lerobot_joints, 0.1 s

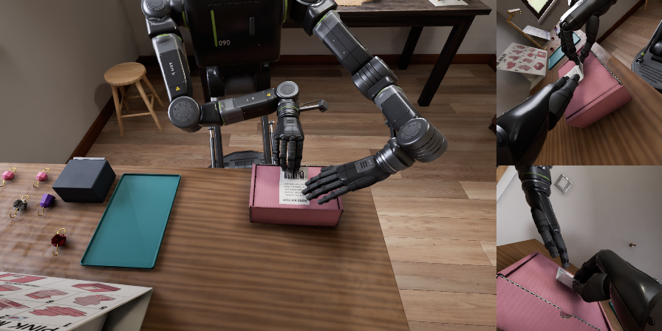R joints 54 -6 -86 92 -28 -103 84, 485 117 890, 64 -9 -76, 76 -11 65, 0, tips 15 42 123, 20 52 125, 4 52 125, -12 48 122, -28 50 110. L joints 64 30 -39 55 87 -94 -85, 568 233 862, 6 -4 -100, 14 99 -4, 29, tips 55 -104 75, 27 -143 97, 4 -153 102, -18 -145 97, -40 -123 85. Torso joints 267. Base. Camera 977 -29 1454, -67 3 -74, 9 100 -4
{"right_j1.pos": 54.2, "right_j2.pos": -5.7, "right_j3.pos": -85.5, "right_j4.pos": 92.0, "right_j5.pos": -28.1, "right_j6.pos": -103.1, "right_j7.pos": 84.4, "right_grip.pos": 0, "right_thumb_x.pos": 14.9, "right_thumb_y.pos": 42.2, "right_thumb_z.pos": 123.4, "right_index_x.pos": 20.2, "right_index_y.pos": 52.4, "right_index_z.pos": 125.2, "right_middle_x.pos": 3.8, "right_middle_y.pos": 52.4, "right_middle_z.pos": 125.2, "right_ring_x.pos": -12.4, "right_ring_y.pos": 48.2, "right_ring_z.pos": 121.9, "right_little_x.pos": -28.0, "right_little_y.pos": 49.5, "right_little_z.pos": 109.6, "left_j1.pos": 63.6, "left_j2.pos": 29.9, "left_j3.pos": -38.9, "left_j4.pos": 55.0, "left_j5.pos": 87.5, "left_j6.pos": -94.3, "left_j7.pos": -84.7, "left_grip.pos": 31, "left_thumb_x.pos": 55.4, "left_thumb_y.pos": -103.8, "left_thumb_z.pos": 74.6, "left_index_x.pos": 26.9, "left_index_y.pos": -143.4, "left_index_z.pos": 96.7, "left_middle_x.pos": 4.0, "left_middle_y.pos": -152.8, "left_middle_z.pos": 102.5, "left_ring_x.pos": -17.9, "left_ring_y.pos": -144.9, "left_ring_z.pos": 97.3, "left_little_x.pos": -39.8, "left_little_y.pos": -123.2, "left_little_z.pos": 85.0, "t1.pos": 267.1, "forward.pos": 0.0, "left.pos": 0.0, "turn_left.pos": 0.0}

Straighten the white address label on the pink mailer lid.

{"right_j1.pos": 54.1, "right_j2.pos": -5.7, "right_j3.pos": -85.6, "right_j4.pos": 91.9, "right_j5.pos": -27.9, "right_j6.pos": -103.0, "right_j7.pos": 84.5, "right_grip.pos": 0, "right_thumb_x.pos": 17.2, "right_thumb_y.pos": 59.7, "right_thumb_z.pos": 116.0, "right_index_x.pos": 20.0, "right_index_y.pos": 42.1, "right_index_z.pos": 120.1, "right_middle_x.pos": 4.4, "right_middle_y.pos": 47.4, "right_middle_z.pos": 122.4, "right_ring_x.pos": -12.4, "right_ring_y.pos": 47.8, "right_ring_z.pos": 121.8, "right_little_x.pos": -27.9, "right_little_y.pos": 49.5, "right_little_z.pos": 109.6, "left_j1.pos": 64.6, "left_j2.pos": 27.1, "left_j3.pos": -39.2, "left_j4.pos": 53.4, "left_j5.pos": 86.2, "left_j6.pos": -92.0, "left_j7.pos": -89.1, "left_grip.pos": 30, "left_thumb_x.pos": 55.6, "left_thumb_y.pos": -104.3, "left_thumb_z.pos": 74.9, "left_index_x.pos": 27.3, "left_index_y.pos": -143.7, "left_index_z.pos": 96.5, "left_middle_x.pos": 4.2, "left_middle_y.pos": -152.7, "left_middle_z.pos": 102.5, "left_ring_x.pos": -17.7, "left_ring_y.pos": -144.2, "left_ring_z.pos": 97.6, "left_little_x.pos": -39.8, "left_little_y.pos": -123.1, "left_little_z.pos": 85.1, "t1.pos": 267.0, "forward.pos": 0.1, "left.pos": 0.0, "turn_left.pos": 0.0}
